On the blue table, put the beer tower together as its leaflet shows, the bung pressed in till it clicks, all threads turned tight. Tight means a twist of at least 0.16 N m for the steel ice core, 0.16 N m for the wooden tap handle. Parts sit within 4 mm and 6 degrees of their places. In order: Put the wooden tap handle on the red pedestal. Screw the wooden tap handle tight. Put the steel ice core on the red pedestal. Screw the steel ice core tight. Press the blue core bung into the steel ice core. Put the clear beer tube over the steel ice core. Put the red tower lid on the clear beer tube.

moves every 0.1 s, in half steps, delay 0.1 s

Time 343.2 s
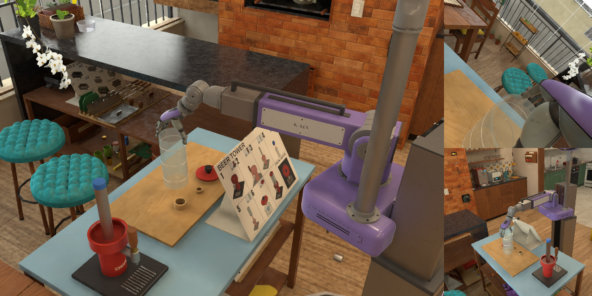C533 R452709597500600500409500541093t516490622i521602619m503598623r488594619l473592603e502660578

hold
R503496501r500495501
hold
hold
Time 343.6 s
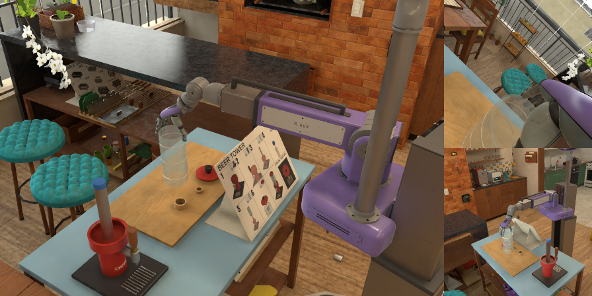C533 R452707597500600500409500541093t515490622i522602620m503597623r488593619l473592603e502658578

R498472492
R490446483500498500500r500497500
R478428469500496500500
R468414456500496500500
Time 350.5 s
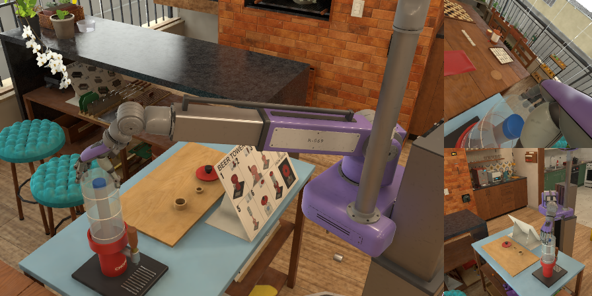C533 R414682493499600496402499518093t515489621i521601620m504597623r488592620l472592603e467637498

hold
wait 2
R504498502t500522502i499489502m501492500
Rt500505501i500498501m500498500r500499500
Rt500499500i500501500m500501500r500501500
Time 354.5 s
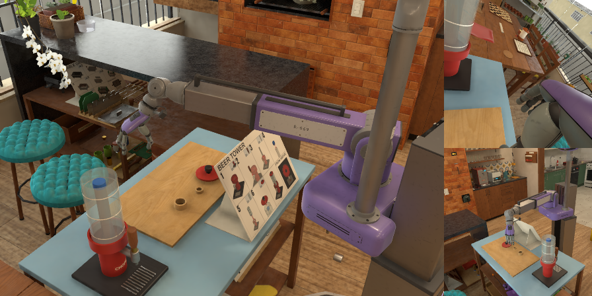C533 R427706572505600499407504463065t515506622i521590622m504583623r488583620l472586605e472655575

R563536579502464499500t500502500i500494501l500499500
R567536574502462499500t500496500l500502500
R568534569502462499500t500498500i500498500
R566532561501462497500t500503500i500499500l500501500
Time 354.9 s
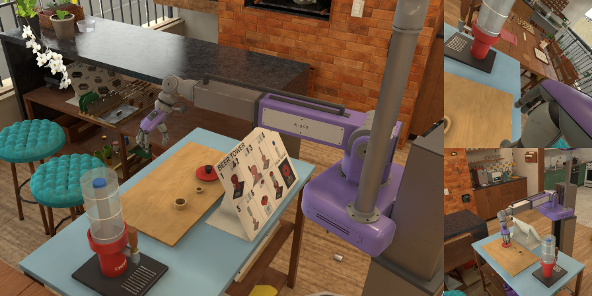C533 R440714590504600502421505439057t515510622i521582623m504582623r488582620l472585605e479662595

R567532555502462496500t500504500l500497501
R566530551503462498500t500506500m500498500
R568530545502460499500t501517497i500493499m500494499
R566530539502462499500t500501500i500502500m499500500
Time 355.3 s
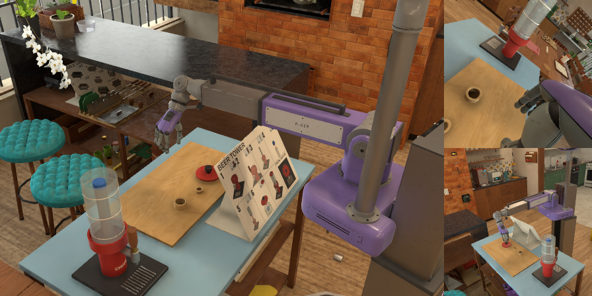C533 R455722601504600504442506419051t515515622i521581623m504581623r488582620l472583606e486668609

R564530538503462498500m500501500
R564530536502462496500i500503500m500503501
R563530534501460497500
R561530531502460499500m500501500
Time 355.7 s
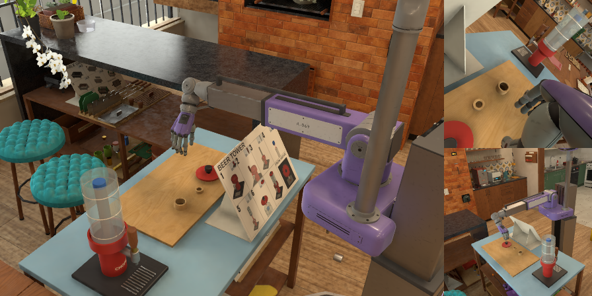C533 R468729610503600506468507406051t515515622i521582623m504581623r488582620l472583606e492674618

R559532527502462499500t500499500
R556534526503462498500
R552534527503464498500
R544534522502466499500
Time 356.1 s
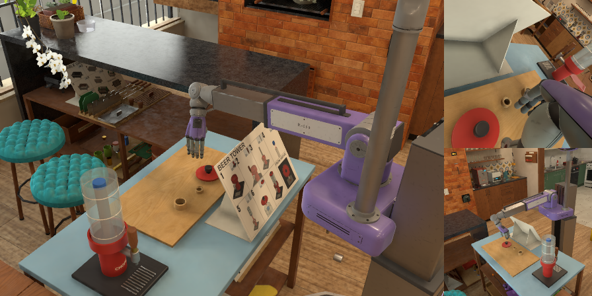C533 R480737616500600508496508400052t515514622i521581623m504581623r488582620l472583606e496681623

R532532513502472499500
R519524507502480499500
R509510504
hold
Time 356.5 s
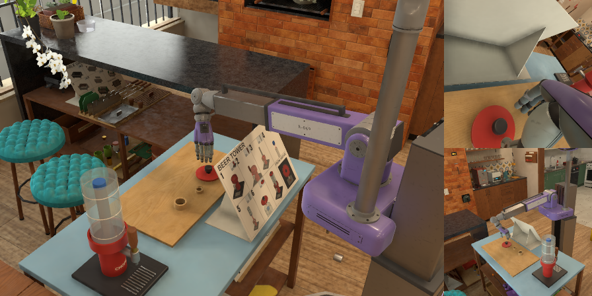C533 R486743619499600508515508401052t515514622i521581623m504581623r488582620l472583606e498687625

hold
R502522496
R505544492
R504550495
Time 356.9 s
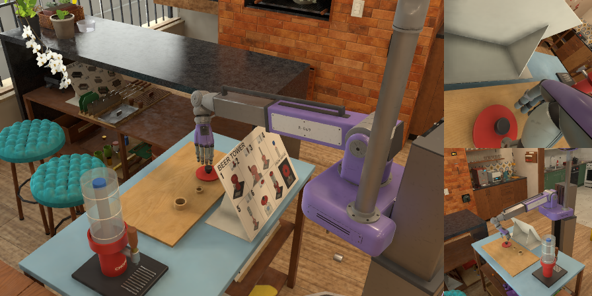C533 R486747618499600508515508401052t515514622i521581623m504581623r488582620l472583606e498689625

R503544498t500502500m500498500r500498500l501498500
R503538501t500505500i500496500m500495500r500495500l501495501
R503530501t500508500i500493500m500492500r500492500l500492501
R503518501t500510500i500490500m500490500r500490500l500492501
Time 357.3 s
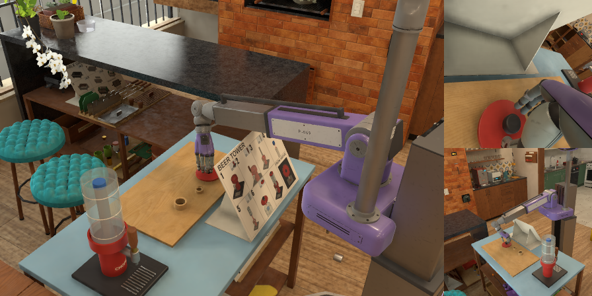C533 R486756618499600508514508401047t515517622i521579623m504578623r488579620l473580607e498698625

R502504499i500489500m500489500r500489500l500491501
Rt500506500i500489500m500489500r500489500l500491500
Rt500506500i500493500m500495500r500494500l500493500
Ri500494499m500495500r500494500
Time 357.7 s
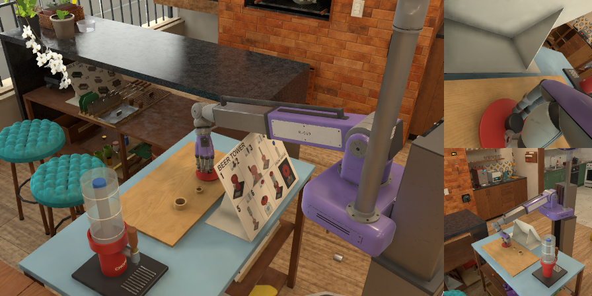C533 R486758618499600508514508401026t515525622i521567623m504566623r488566620l472568608e498700625

R503498501t501507498i500495499m500499499r500495500l500495500
Rt501515494i500491498m500496498
R503496501t502519493i500489498m500495498
R503482501t501515495i499491498m500496498
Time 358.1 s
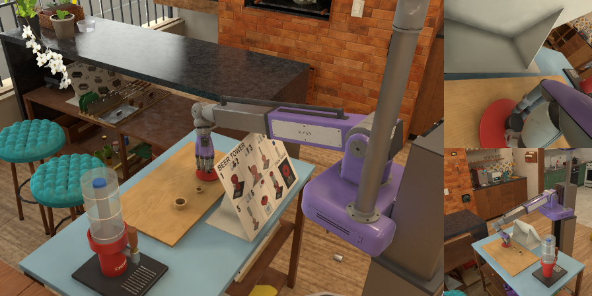C533 R486758618499600508514508401024t515527622i521565623m504566623r488560620l472563608e498700625

R502464499t501515496i499488498m501493498r500498500l500498500
R502452499t501514496
R502452499t501515495
R503468501t502519494i499488497m500493498
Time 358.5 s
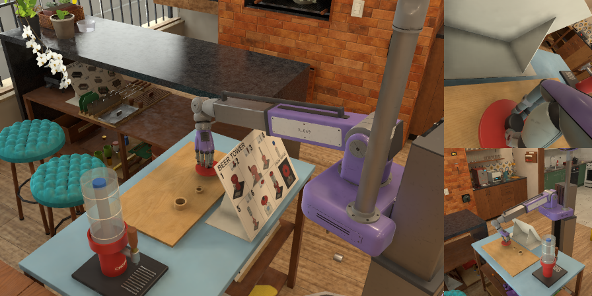C533 R486750618499600509514509401023t515527622i521564623m504565623r488558620l472561608e498694624

Rt502522492i499487497
Rt503523492m500492497
R502498499
R502496499
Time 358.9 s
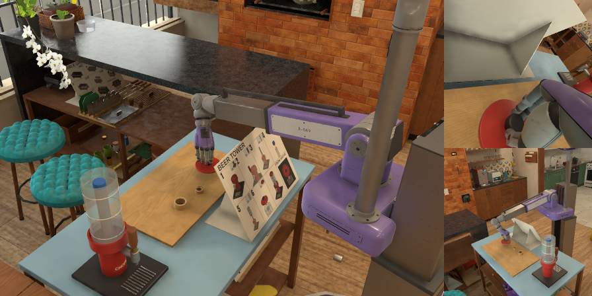C533 R486748618499600508514508401023t515527622i521565623m504565623r488558620l472561608e498691625

R496484498500508500500
R489470493500518500500
R475460487500528500500
R463454485500534500500
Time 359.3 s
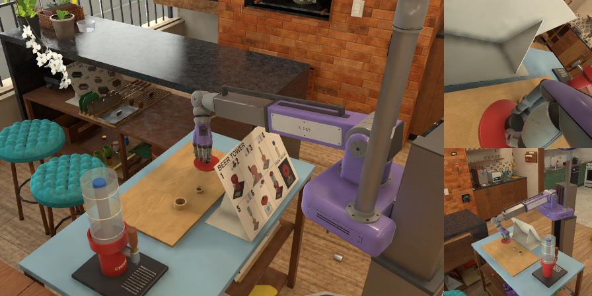C533 R484744617500600509505509401023t515527622i521564623m504565623r488558620l472560608e498688624

R455454483501536502500
R449454482501538502500
R445456480500538500500
R444454481499538503500
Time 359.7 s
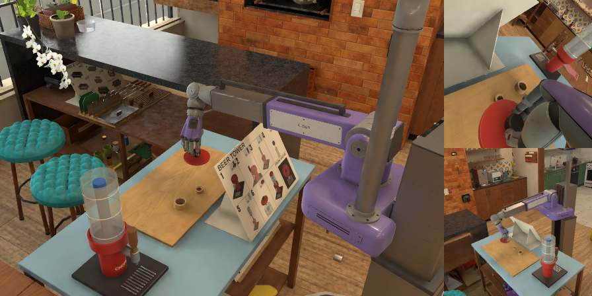C533 R473734613503600509477509403023t515527622i521564623m504565623r488558620l472560608e495680621

R440456478499538503500
R438454475501538502500
R434454473501538502500
R432452469499538503500
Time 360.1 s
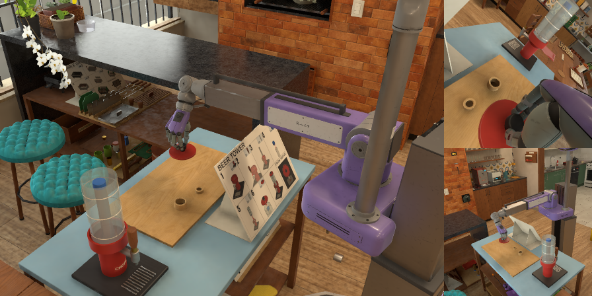C533 R460725608505600508451509413023t515527622i521564623m504565623r488558620l472560608e489672616

R428450467499538503500
R425450462501538502500
R423448456501538502500
R424446448501538502500
